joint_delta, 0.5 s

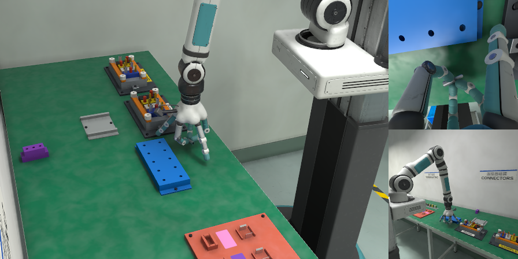R joints 2 46 124 1 10 142, 453 -13 25, 0 0 -100, -82 -57 0, 8, tips 0 -12 132, 101 -33 139, 7 10 133, -7 10 133, -98 -32 140. Torso joints 783. Base. Camera 797 1233 884, -23 -81 -53, -97 26 3

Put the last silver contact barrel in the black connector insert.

R500472511498518502492t500504498i501500500m498497497r502498497l505502503 B500500500
